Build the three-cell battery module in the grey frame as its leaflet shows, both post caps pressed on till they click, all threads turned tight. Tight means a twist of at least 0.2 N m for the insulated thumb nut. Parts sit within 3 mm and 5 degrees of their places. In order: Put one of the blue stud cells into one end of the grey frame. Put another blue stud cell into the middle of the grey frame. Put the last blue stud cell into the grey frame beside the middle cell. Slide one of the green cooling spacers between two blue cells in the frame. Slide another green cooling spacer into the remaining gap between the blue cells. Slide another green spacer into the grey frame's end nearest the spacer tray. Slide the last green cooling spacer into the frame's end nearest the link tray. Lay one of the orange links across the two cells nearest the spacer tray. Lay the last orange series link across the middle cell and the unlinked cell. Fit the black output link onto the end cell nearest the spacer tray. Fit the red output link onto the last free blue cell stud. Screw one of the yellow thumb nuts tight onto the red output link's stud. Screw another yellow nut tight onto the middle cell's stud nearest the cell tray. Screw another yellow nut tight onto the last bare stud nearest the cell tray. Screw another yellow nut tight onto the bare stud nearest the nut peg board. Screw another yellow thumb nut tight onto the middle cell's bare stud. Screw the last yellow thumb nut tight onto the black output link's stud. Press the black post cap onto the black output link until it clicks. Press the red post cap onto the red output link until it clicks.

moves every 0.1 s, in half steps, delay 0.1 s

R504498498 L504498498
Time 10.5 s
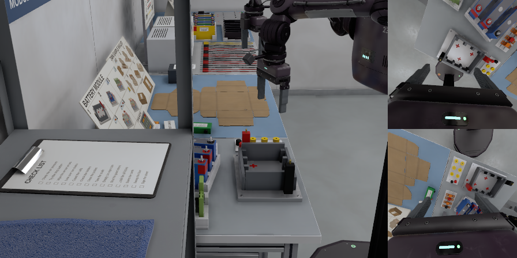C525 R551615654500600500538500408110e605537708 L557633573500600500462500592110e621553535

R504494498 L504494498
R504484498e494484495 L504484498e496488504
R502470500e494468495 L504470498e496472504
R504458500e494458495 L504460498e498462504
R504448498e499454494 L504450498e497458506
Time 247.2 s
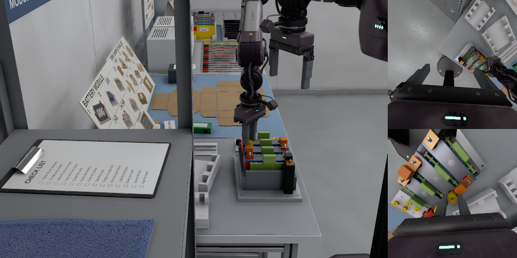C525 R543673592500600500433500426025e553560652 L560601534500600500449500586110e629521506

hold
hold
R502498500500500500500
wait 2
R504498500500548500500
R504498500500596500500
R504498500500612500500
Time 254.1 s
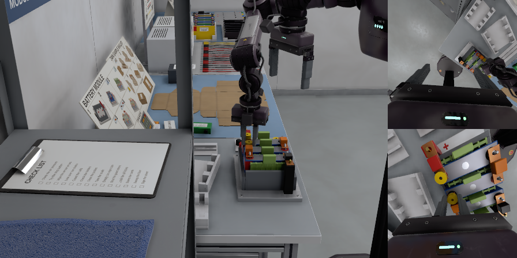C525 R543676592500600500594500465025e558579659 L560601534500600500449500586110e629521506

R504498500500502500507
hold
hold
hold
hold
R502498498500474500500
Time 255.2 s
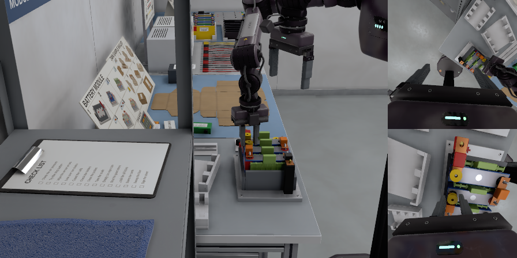C525 R543675592500600500597500525032e557576658 L560601534500600500449500586110e629521506

R504498500500496500500
hold
hold
hold
hold
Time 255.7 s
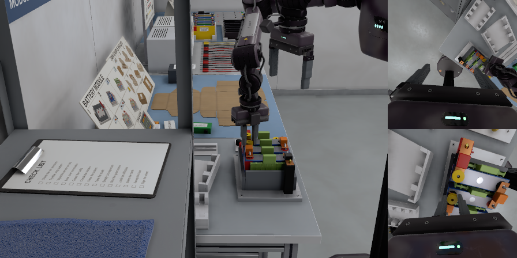C525 R543675592500600500596500530025e557575658 L560601534500600500449500586110e629521506

hold
R504500498500512500500
R504500498500532500500
R502500500500546500500
R502498500500552500500
R504498500500552500500
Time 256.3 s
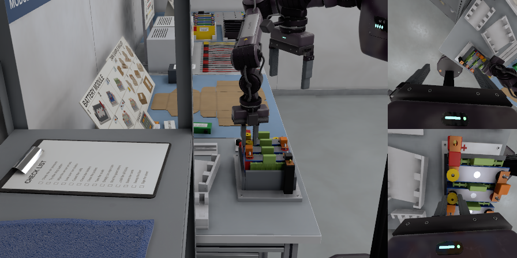C525 R543675592500600500600500505025e557576659 L560601534500600500449500586110e629521506

R504498500500548500500
R504498500500542500500
R504498500500536500500
R504498500502524500500
hold
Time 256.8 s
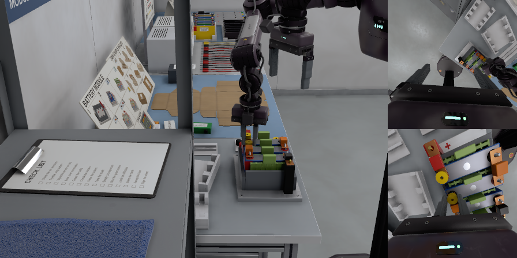C525 R543675592500600500595500467025e558579660 L560601534500600500449500586110e629521506

R504498498500504500500
hold
hold
R504498498500502500510
R504498498500502500507
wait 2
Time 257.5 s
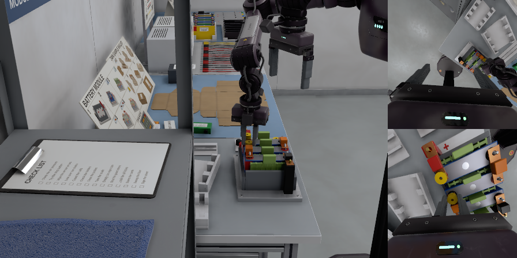C525 R543675592500600500594500465025e558579659 L560601534500600500449500586110e629521506

hold
hold
R502494500
R502486502
R502474504500496500500
